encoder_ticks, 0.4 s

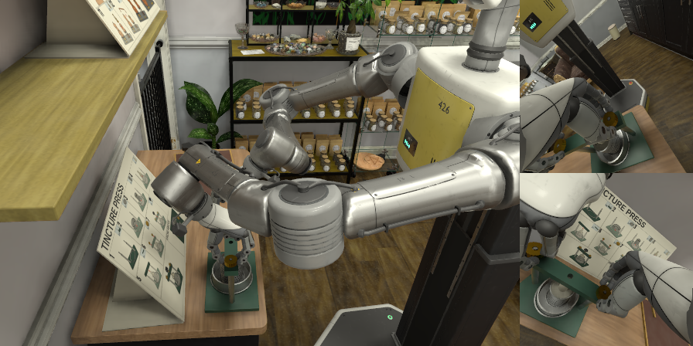R joints 49 43 -71 128 22 -96 93, 554 -103 925, 0 0 -100, 100 -10 0, 27, tips 15 28 134, 26 71 135, 7 71 136, -11 47 60. L joints 81 28 -83 80 121 -93 -115, 567 44 926, 0 0 -100, 100 1 0, 27, tips 15 -28 134, 26 -72 136, 6 -71 136, -11 -47 60. Torso joints 773. Base. Camera 611 691 1600, -14 -82 -56, -99 15 2
2602,2535,1243,3503,2295,958,3103,27,15,28,134,26,71,135,7,71,136,-11,47,60,2973,2366,1107,2955,3421,992,744,27,15,-28,134,26,-72,136,6,-71,136,-11,-47,60,773,0,0,2048

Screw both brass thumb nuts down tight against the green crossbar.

2664,2695,1194,3494,2474,1424,2619,43,14,21,134,26,80,135,7,80,136,-11,44,70,2947,2502,1106,3087,3454,1300,1149,44,14,-21,134,26,-82,136,6,-81,136,-11,-44,70,773,0,0,2048
